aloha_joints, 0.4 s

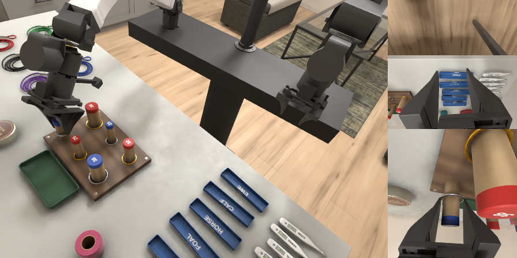R joints 12 62 49 33 93 5, 660 -173 54, 59 8 -80, -11 99 2, 38. L joints 2 -6 117 55 89 -1, 315 291 162, 23 -2 -97, 4 100 -1, 48. Camera 853 284 574, -60 -28 -75, -56 81 14
[0.028, -0.109, 2.050, 0.967, 1.559, -0.013, 0.64, 0.215, 1.077, 0.849, 0.575, 1.618, 0.091, 0.51]

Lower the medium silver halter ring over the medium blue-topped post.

[0.028, -0.109, 2.050, 0.967, 1.559, -0.013, 0.64, 0.215, 1.117, 0.849, 0.544, 1.620, 0.092, 0.38]
